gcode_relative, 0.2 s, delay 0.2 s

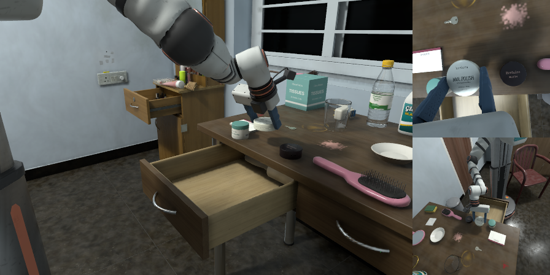R 393 -522 811, 42 -31 -85, -58 -81 0, 71. Camera -427 -505 1079, 91 20 -36, 21 -98 -2

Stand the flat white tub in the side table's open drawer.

G91 G1 X-8.2 Y45.9 Z-2.1 A0.1 B0.0 C4.5 S58.0
